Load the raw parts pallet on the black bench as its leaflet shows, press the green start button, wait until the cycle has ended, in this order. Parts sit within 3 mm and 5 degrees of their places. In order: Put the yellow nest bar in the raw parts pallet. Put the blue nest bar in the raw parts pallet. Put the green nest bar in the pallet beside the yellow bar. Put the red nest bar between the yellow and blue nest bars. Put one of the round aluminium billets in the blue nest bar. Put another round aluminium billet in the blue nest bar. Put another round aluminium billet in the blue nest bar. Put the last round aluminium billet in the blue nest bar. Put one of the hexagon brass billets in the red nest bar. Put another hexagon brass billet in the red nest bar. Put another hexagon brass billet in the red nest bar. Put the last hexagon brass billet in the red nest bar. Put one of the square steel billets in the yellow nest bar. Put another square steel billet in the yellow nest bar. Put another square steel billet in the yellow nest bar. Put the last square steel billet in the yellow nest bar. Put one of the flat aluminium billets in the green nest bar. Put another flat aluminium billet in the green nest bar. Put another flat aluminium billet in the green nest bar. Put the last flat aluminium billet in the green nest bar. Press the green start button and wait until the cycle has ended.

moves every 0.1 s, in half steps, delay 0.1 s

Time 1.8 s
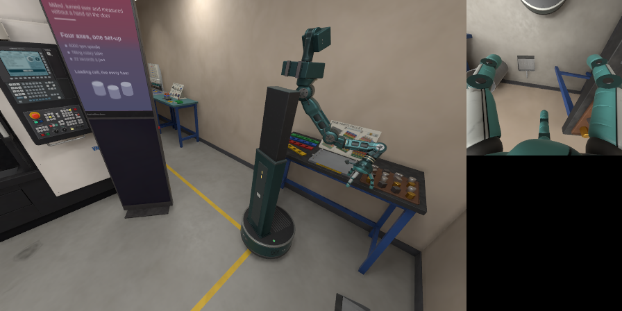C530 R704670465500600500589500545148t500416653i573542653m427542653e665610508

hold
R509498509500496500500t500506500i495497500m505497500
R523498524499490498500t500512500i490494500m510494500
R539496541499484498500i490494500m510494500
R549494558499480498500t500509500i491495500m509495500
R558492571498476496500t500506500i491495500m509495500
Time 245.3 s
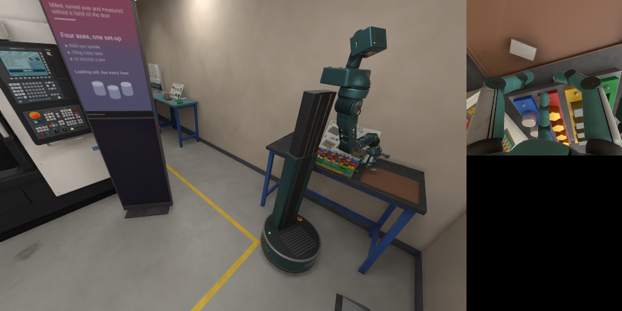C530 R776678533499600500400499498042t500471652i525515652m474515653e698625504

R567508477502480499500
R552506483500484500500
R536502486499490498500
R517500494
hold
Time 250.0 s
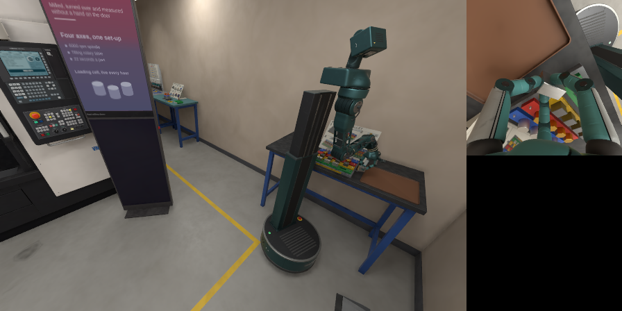C530 R754675517499600503408498538019t500486650i518510652m484509652e680634495

R418498537497536504500i469485478m531485477
R430500540500534504500i469485478m531485477
R442504540500528504500i468485478m531485477
R458512532500520504500i468485478m531485477
R472518521500514504500i468485478m531486477
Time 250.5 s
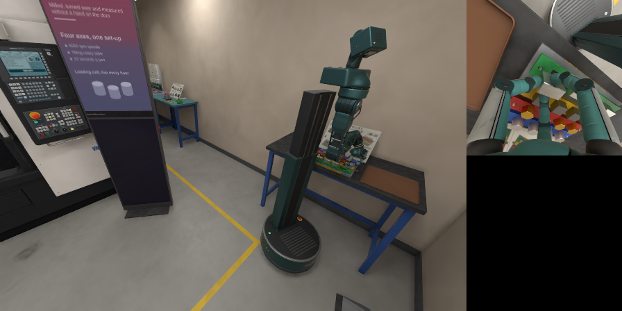C530 R734675526498600503423496564019t500486650i518510652m484509652e672635496

R487514509501508502500t500514492i468486477m532486477
R496504504i468486477m532486477
Ri468486477m532486477
Ri468486478m532486478
R500500500i468486478m532486478
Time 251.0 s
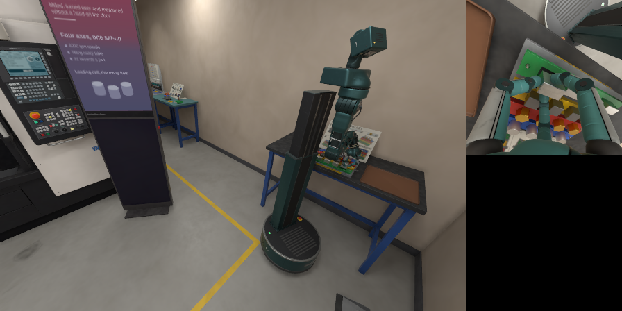C530 R730677529497600504428495569019t500486650i518510652m484509652e671636497

R500504500501500502500t500514493i468486478m532486477
R502508499503500505500i468486478m532486477
R502510499503500505500i467486477m532486477
R502510499503500505500i468486477m532487477
R499512498i468487478m532487478
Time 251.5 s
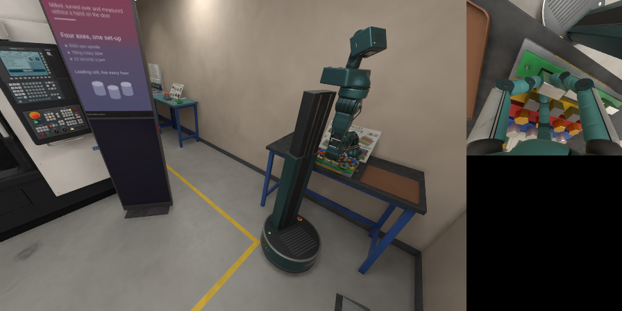C530 R730679529494600505428492569019t500486650i518510652m484509652e672635497

R499512498t500513493i468487478m532487477
R500510500i467487477m532487477
R500510500i467487477m533487477
R500510500i467487477m532487477
R499512498i467487477m532487477
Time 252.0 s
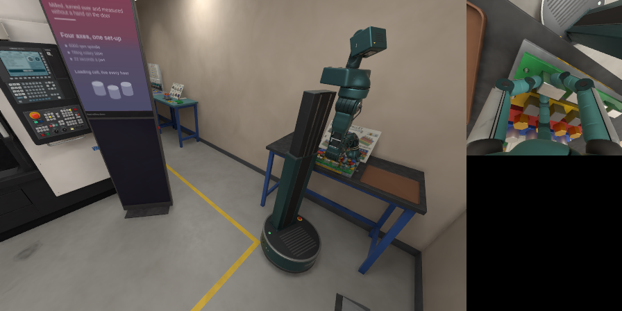C530 R730683529493600505428491569019t500486650i518510652m484509652e672636496

R500512500i467487477m532487477
Ri467487478m533487477
R498502501t500512494i467487478m533487477
Ri467487478m532488478
Ri467487478m532488478
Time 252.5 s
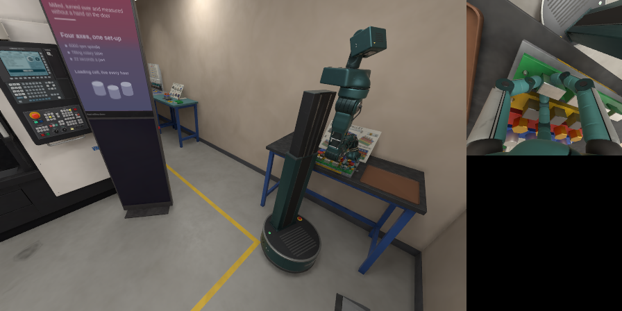C530 R730684529493600506428491569019t500486650i518510652m484509652e672636496

Rt500511494i471486480m529487480
Rt500505498i485494493m515495493
R500500500t500499500i500500501m500500501
Rt500499500i501500500m499500500
Rt500498500i501501500m499501500
Rt500498500i501501499m499501499
Rt500496500i503501499m498501499
Rt500488502i509505500m491505500
Rt500486502i510506500m489506500
Rt500488502i507504501m492505501
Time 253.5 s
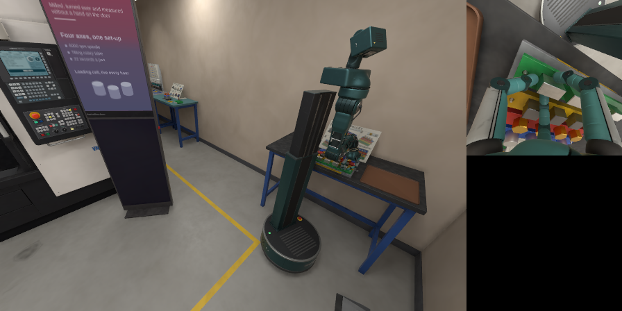C530 R730684529493600506428491569035t500478651i524514652m477513652e672636496

Rt500489501
Rt500490501
Rt500490502
Rt500490503
R503498496t500489503
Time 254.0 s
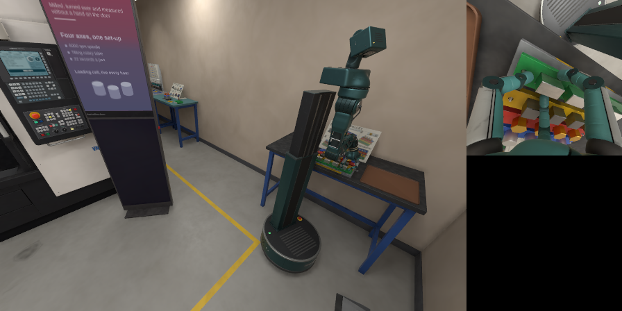C530 R730684529493600506428491569048t500470651i529517653m471517653e671636496

R504478496t500489503
R504452496t500489503
R506446495t500492502
R505458493501504497500t500503500
R513478482499512494500t500507499
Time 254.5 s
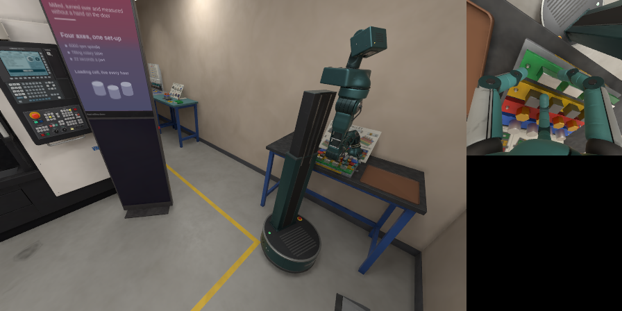C530 R731675528493600506428491569056t500459654i529517653m471517653e673635497

R522496469500522491500
R528504457499530489500t500504499
R532506448497532486500
R535506444498534483500
R531506442498534483500
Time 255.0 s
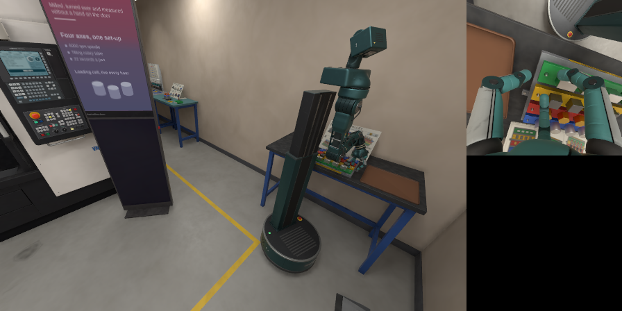C530 R738675518505600505446498584051t500466653i529517653m471517653e673635495

R528504441496534484500
R527502437495534482500
R526502436495534482500
R523502435495534482500
R521500431495532482500
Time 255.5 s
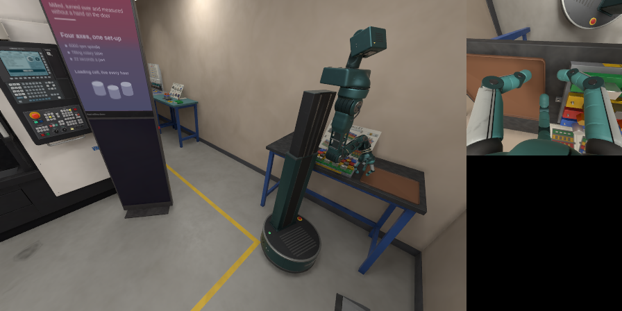C530 R745675501521598499475507597051t500466653i529517653m471517653e671636491

R519498430495532480500
R516496429495532480500
R511496428493532481500
R508494427492532479500
R507494425492532479500
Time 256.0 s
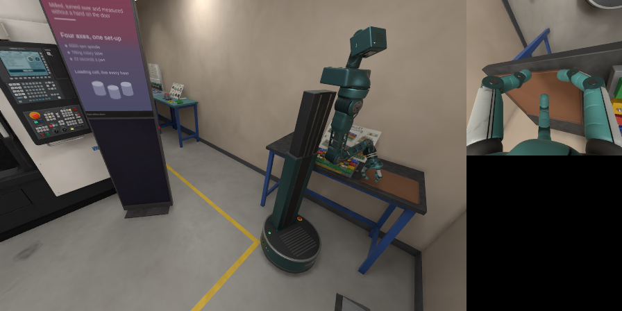C530 R750675482535592486506513599051t500466653i529517653m471517653e669637488

R502492425490532480500
R499492422490532480500
R494490422489530479500
R492488421487530479500
R488484423487530479500
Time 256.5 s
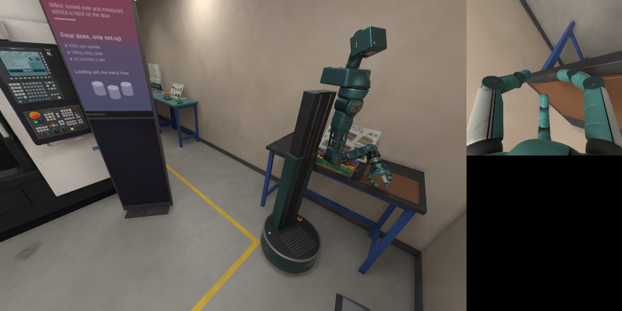C530 R750672461545583467537517592051t500466653i529517653m471517653e666637486

R484484423487530479500
R479484423487530479500
R477482424485528479500
R473480424483528479500
R469480426483528479500
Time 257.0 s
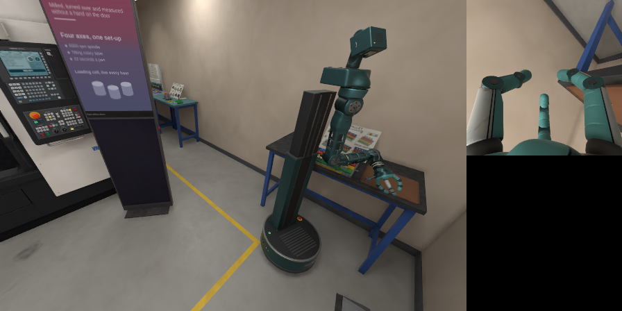C530 R745667440548568445562518576051t500466653i529517653m471517653e663637484

R463478427483528479500
R460476429483528479500
R457474432480526479500
R453472434478526479500
R451470438478526479500
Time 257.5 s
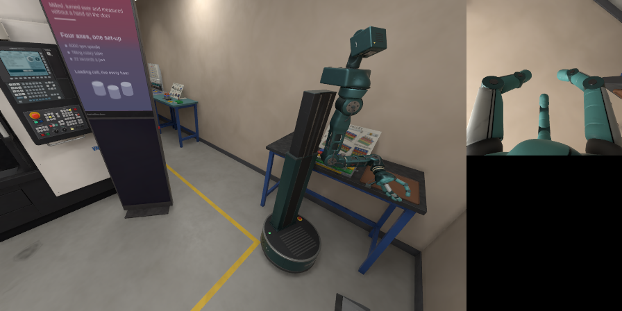C530 R734660420543549424582514556051t500466653i529517653m471517653e659638484

R447470439478524479500
R443470444477524480500
R440466447475524481500
R437464451475522481500
R433466455476522483500
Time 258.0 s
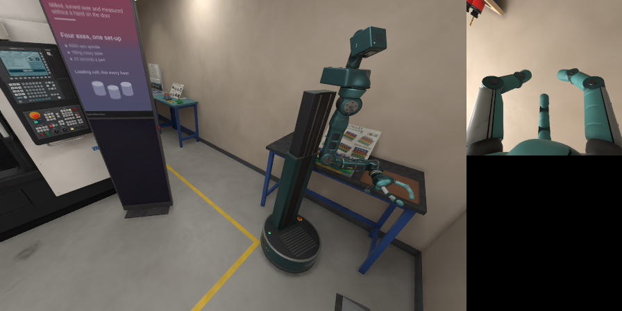C530 R719651404532524408594507534051t500466653i529517653m471517653e655638484

R436468463477520485500
R445470472478518487500
R456476480481512489500
R466482486486510494500
R480490492491506496500
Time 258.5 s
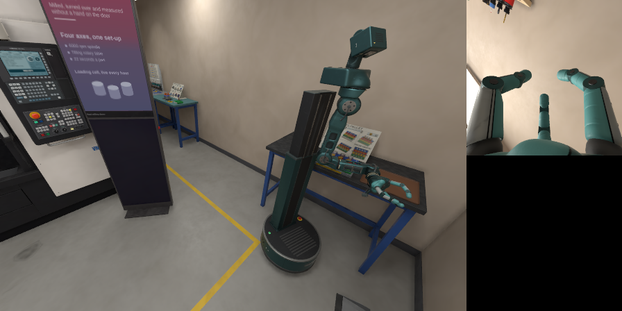C530 R704643396520503402598501520051t500466653i529517653m471517653e652637486

hold
hold
hold
B505500494
B517500479
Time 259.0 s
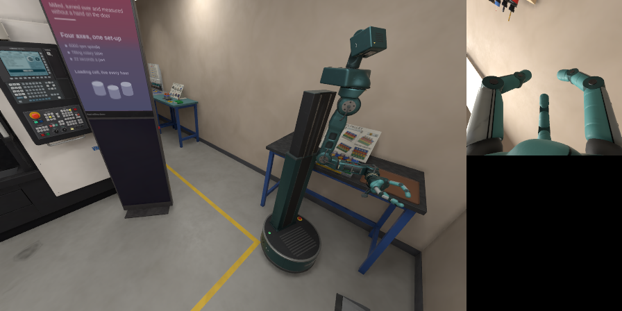C530 R702642395518500402598500518051t500466653i529517653m471517653e652637487

B532499461
R502504490 B544498446
R502506486 B551497437
B553497436
B550497441
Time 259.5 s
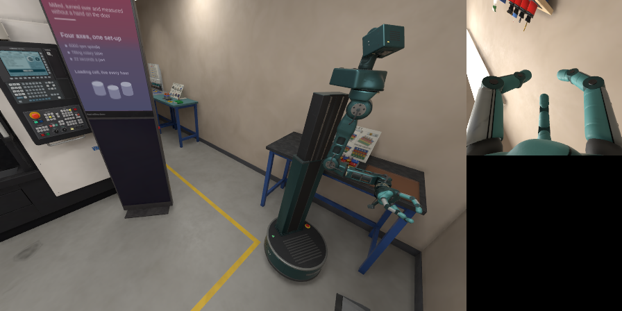C530 R691642369500500400600500500051t500466653i529517653m471517653e656637471

B541498451
B528499466
B513500485
R502496508 B503500494
B499500491
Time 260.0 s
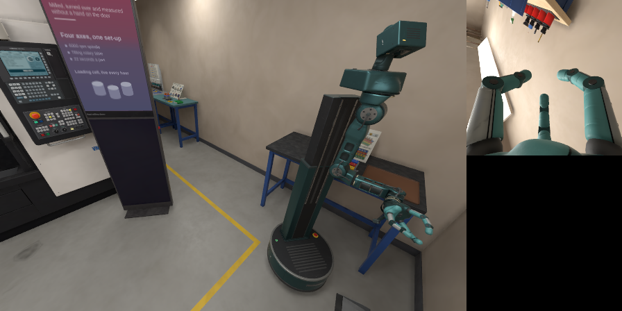C530 R679642349487500401599500487051t500466653i529517653m471517653e658637453

R503498505 B499500481
R499500498 B499500472
R497502495 B500500464
B500500457
B500500450
